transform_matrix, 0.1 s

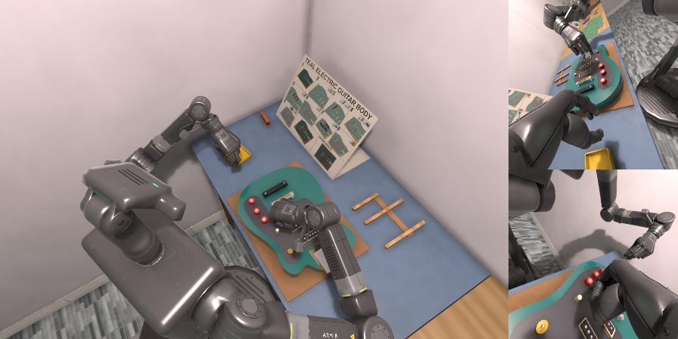R 319 -77 939, -3 15 -99, -18 97 15, 0, tips 23 46 82, 17 49 125, 6 43 75, -10 40 67, -22 39 61. L 401 220 957, 0 0 -100, 0 100 0, 25, tips 15 -27 125, 23 -67 126, 7 -67 125, -10 -40 66, -21 -39 59. Base. Camera 19 -339 1890, 37 41 -84, 65 -76 -9
right matrix: -0.984 -0.178 -0.028 0.319 -0.180 0.972 0.149 -0.077 0.000 0.152 -0.988 0.939; gripper: 0.000; thumb: 0.023 0.046 0.082; index: 0.017 0.049 0.125; middle: 0.006 0.043 0.075; ring: -0.010 0.040 0.067; little: -0.022 0.039 0.061
left matrix: -1.000 0.000 -0.001 0.401 0.000 1.000 0.000 0.220 0.001 0.000 -1.000 0.957; gripper: 0.025; thumb: 0.015 -0.027 0.125; index: 0.023 -0.067 0.126; middle: 0.007 -0.067 0.125; ring: -0.010 -0.040 0.066; little: -0.021 -0.039 0.059
base: 0.000 0.000 0.000

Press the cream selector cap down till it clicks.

right matrix: -0.984 -0.177 -0.032 0.319 -0.180 0.971 0.157 -0.077 0.003 0.160 -0.987 0.932; thumb: 0.022 0.044 0.080; index: 0.017 0.048 0.125; ring: -0.010 0.040 0.066; little: -0.022 0.039 0.059
left middle: 0.007 -0.068 0.125
